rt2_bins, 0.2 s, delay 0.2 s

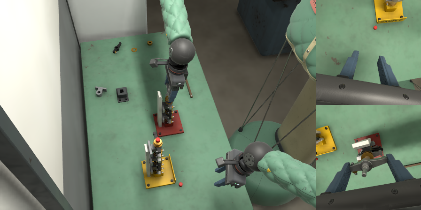R 658 -8 1001, 17 0 -98, -4 -100 0, 73. L 564 349 940, 39 -15 -91, -35 -94 0, 40. Base. Camera 856 728 1981, -12 -56 -82, -98 20 0

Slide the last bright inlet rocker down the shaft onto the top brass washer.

0 128 128 121 127 99 128 104 128 128 128 128 128 128 162 128 128 128
